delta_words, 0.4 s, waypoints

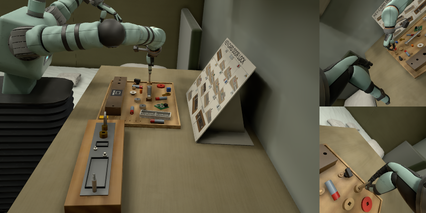R -22 428 1331, 0 100 -1, -2 1 100, 0, tips 13 31 104, 14 46 105, 5 37 55. L -222 259 1435, 0 100 0, -99 0 -13, 81, tips 13 10 103, 18 -89 104, 3 -90 105. Base. Camera 1327, 2 41 91, 100 -5 0

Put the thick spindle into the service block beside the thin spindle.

R up 18 near 1t502509497i501492497m500500500 L right 0 B500500500
